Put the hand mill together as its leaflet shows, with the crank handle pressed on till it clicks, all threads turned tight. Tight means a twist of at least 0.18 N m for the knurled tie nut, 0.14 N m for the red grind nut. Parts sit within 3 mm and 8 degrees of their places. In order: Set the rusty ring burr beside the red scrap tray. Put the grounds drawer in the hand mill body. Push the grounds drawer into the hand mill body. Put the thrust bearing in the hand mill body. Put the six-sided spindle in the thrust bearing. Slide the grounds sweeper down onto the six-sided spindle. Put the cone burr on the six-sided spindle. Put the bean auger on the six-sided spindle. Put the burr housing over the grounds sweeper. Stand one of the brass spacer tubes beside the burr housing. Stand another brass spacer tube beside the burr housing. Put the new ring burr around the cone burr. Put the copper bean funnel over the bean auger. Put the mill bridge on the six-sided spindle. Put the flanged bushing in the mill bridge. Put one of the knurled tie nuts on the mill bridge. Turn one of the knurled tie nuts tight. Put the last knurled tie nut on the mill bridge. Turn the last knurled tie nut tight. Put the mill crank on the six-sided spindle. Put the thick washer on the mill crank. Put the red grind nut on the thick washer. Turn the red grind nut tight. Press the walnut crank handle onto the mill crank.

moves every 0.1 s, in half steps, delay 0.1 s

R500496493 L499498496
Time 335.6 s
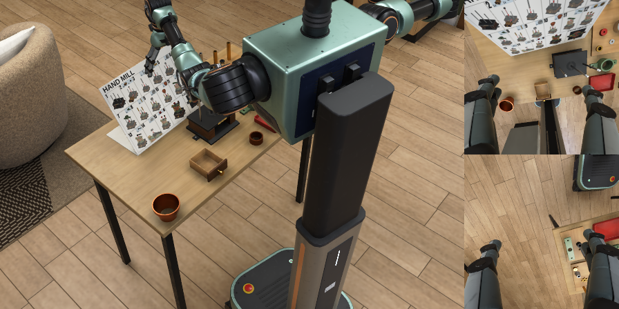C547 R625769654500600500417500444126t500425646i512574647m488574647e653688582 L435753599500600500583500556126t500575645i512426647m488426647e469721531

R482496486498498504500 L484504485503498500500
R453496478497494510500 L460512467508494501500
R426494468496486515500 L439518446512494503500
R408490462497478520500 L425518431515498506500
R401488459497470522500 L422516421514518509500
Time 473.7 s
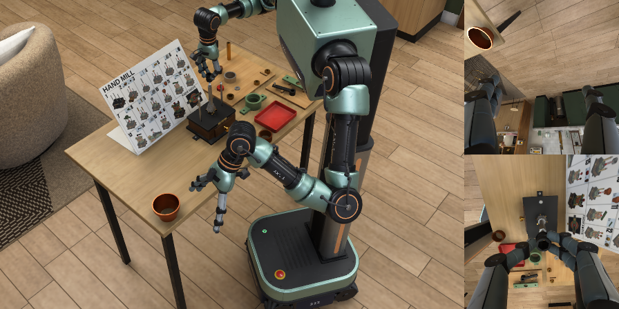C547 R470778615498600501426498568016t500484645i512516646m488517647e525734672 L474758445459589481541500409126t500575645i512426647m488426647e562752442

R501528502502506499500
R501526502
R503516500501502502500
R503512500
R503510500500502500500
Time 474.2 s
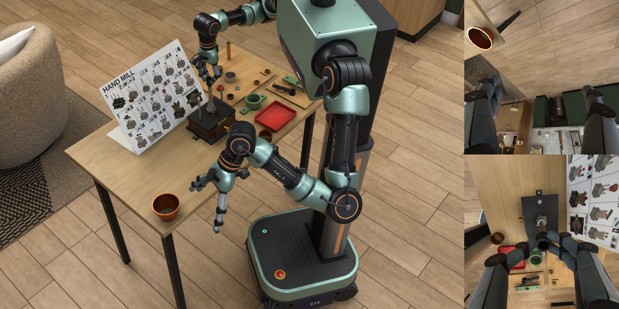C547 R470783615498600502428497570016t500484645i512516646m488517647e529741667 L474758444459589481541500409126t500575645i512426647m488426647e562752442

R501508502
R501506502
hold
R503500500
hold
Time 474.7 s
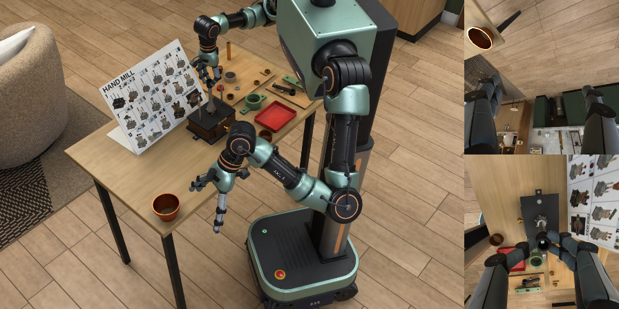C547 R470786615499600502429498570016t500484645i512516646m488517647e530743665 L474758445459589481541500409126t500575645i512426647m488426647e562752442

hold
R503520500
R503542500
R503552500
R503552500
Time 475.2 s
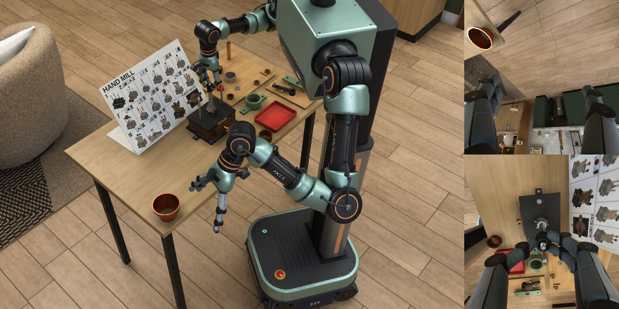C547 R470792616499600502429498570016t500484645i512516646m488517647e533746662 L474758445459589481541500409126t500575645i512426647m488426647e562752442

R503554500
R502550499
R502542499
R503532500
R501522502
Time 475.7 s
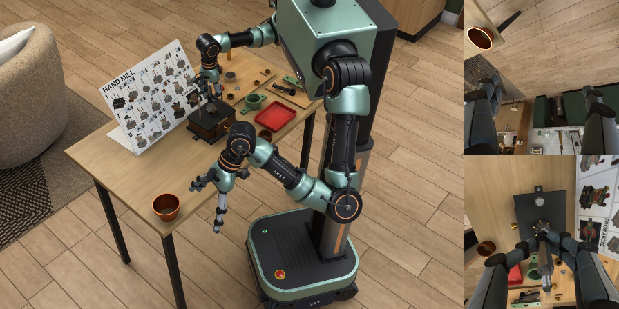C547 R470805615499600502429498570016t500484645i512516646m488517647e540754653 L474758444459589481541500409126t500575645i512426647m488426647e562752442

R501516502
hold
R503500500
hold
hold
Rt500511496i500491497m500490497
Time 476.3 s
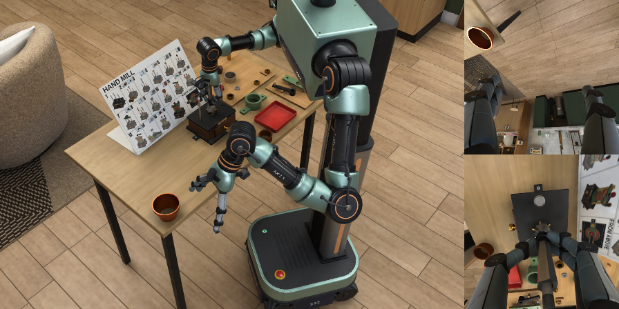C547 R470808615498600502429498570016t500484645i512516646m488517647e542755651 L474758444459589481541500409126t500575645i512426647m488426647e562752442

Rt500504499i500497499m500497499
R501496502t500499500i500501500m500501500
R501494502t500498500i500502500m500502500
R502486499t500497500i500503500m500503500
R503476500t500501500i500499500m500499500
R502468503502506499500t500496500i500504500m500504500
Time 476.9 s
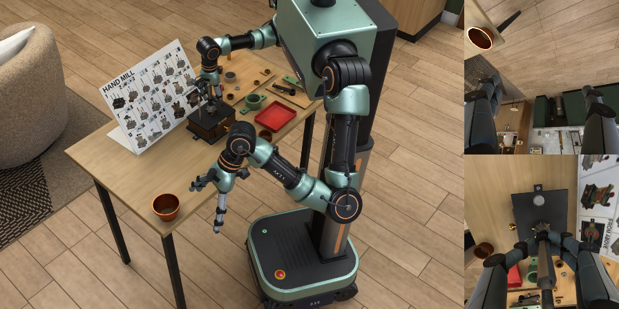C547 R470807615498600502429498570021t500481646i512519647m488520647e541755651 L474758444459589481541500409126t500575645i512426647m488426647e562752442

R505466506503512498500t500488500i500512500m500512500
R511474514505522494500t500479500i500521500m500520500
R519486526507530490500t500474500i500526500m500525500
R525496533508534487500t500478499i500522499m500521499
R531502537508534487500t500486499i500514499m500514499
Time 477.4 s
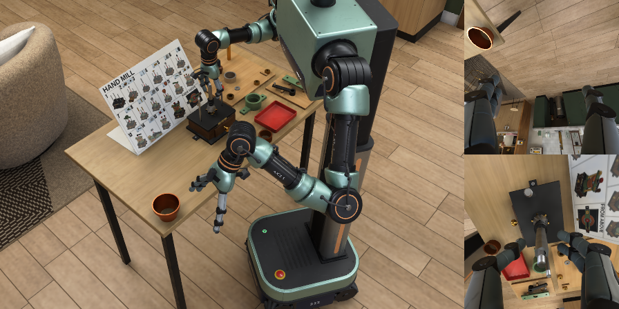C547 R472800618502600505438497578050t500466646i512533647m488533647e538751657 L474758444459589481541500409126t500575645i512426647m488426647e562752442

R532506539506534485500
R533508537506532485500
R536510538506532485500
R538512537504532485500
R541516534504534485500
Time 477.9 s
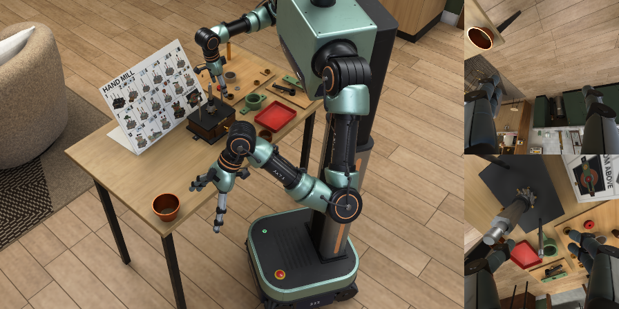C547 R481802628519598509467498594085t500448645i512551646m488551647e536741667 L474758445459589481541500409126t500575645i512426647m488426647e562752442

R543518533504534485500
R543522533501534484500
R541524531499534486500
R542526529499534486500
R541528527498534487500
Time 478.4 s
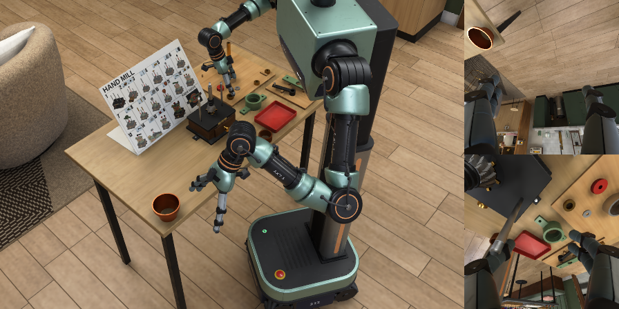C547 R492808637534594502498499600085t500448645i512551646m488551647e535727677 L474758445459589481541500409126t500575645i512426647m488426647e562752442

R541530527498534487500
R538530524498534487500
R537532522496534488500
R535532523496534488500
R534532522494534489500
